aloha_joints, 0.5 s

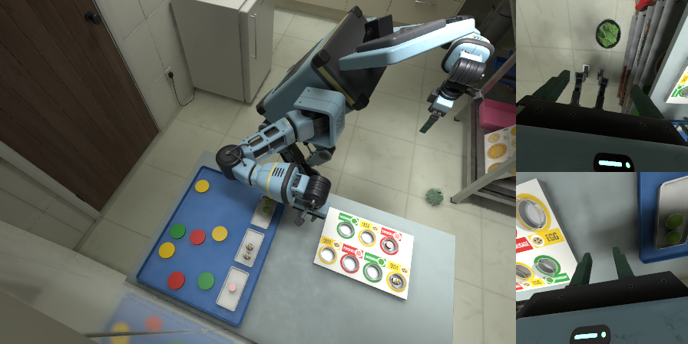R joints -43 54 88 134 91 -103 90, 211 -524 87, 0 0 -100, -99 -15 0, 38. L joints 146 9 -84 92 114 -98 85, 431 -23 254, 0 0 -100, 0 -100 0, 110. Torso joints 338. Base. Camera 248 -914 1009, -27 43 -86, 85 52 0
[2.543, 0.163, -1.474, 1.601, 1.991, -1.712, 1.490, 1.00, -0.754, 0.944, 1.533, 2.344, 1.585, -1.802, 1.568, 0.35, 0.338, 0.000, 0.000, 0.000]

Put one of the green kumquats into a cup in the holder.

[2.541, 0.162, -1.475, 1.601, 1.990, -1.711, 1.490, 1.00, -0.844, 0.550, 1.621, 2.350, 1.565, -1.779, 1.171, 0.35, 0.338, 0.000, 0.000, 0.000]
